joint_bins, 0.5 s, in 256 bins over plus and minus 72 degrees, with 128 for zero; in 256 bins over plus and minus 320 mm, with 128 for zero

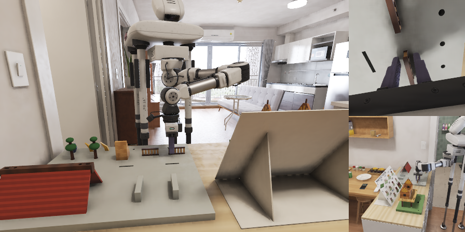R joints -43 95 104 133 -84 -77 15, 559 -127 45, 0 1 -100, -96 27 0, 26. Torso joints 680. Base. Camera 1195 -348 344, -91 34 -23, 35 94 -1

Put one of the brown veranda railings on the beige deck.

128 128 128 127 127 128 129 0 128 128 128 128
